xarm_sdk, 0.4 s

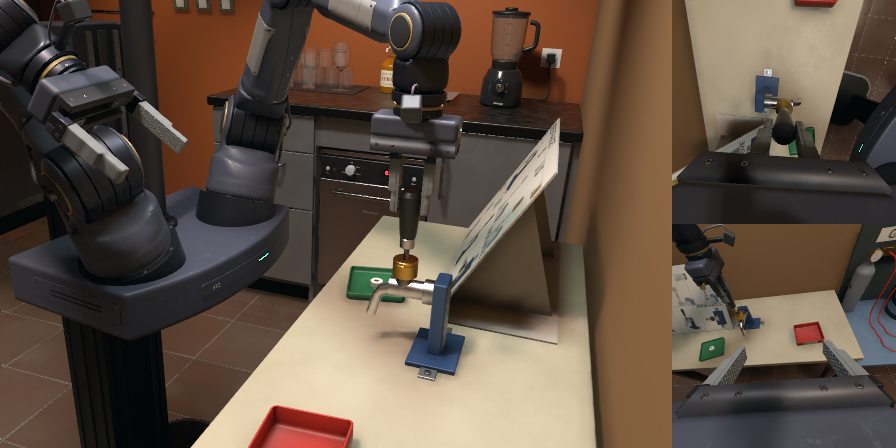R 256 -292 306, 80 15 -58, 16 -99 -3, 110. L 494 -57 222, 0 0 -100, -99 -16 0, 30. Base. Camera 753 -802 491, -42 83 -36, 89 46 3
right.set_servo_cartesian([255.7, -292.4, 306.3, -176.6, -54.4, 6.4])
right.set_gripper_position(850)
left.set_servo_cartesian([493.8, -57.3, 221.7, -180.0, -0.1, -81.0])
left.set_gripper_position(233)
base.move(0.0, 0.0, 0.0)

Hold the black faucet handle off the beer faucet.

right.set_servo_cartesian([255.5, -292.1, 306.4, -176.7, -54.4, 6.5])
left.set_servo_cartesian([493.5, -57.8, 225.2, -180.0, -0.1, -45.6])
left.set_gripper_position(171)
